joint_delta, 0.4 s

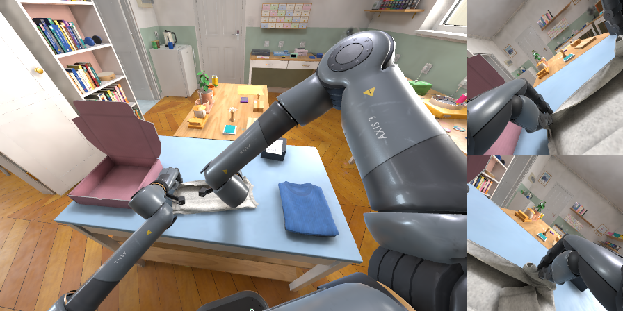R joints 112 41 -122 118 -142 75 -45, 539 -102 87, 39 -9 -92, 89 -21 40, 0, tips 15 40 124, 24 52 125, 6 52 126, -13 48 121. L joints 11 35 -39 114 -6 -50 50, 584 105 43, 37 -10 -92, -90 19 -39, 0, tips 17 -37 124, 24 -51 125, 6 -48 125, -13 -47 121. Torso joints 579. Base. Head -14 43. Camera 130 -21 579, 71 -18 -68, -25 -97 0

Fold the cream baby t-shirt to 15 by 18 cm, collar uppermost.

R468439499526454605572500t509545473i498475486m500483491r500501500 L444480512497398566530500t507457475i498528485m500514492r500500500 E501500
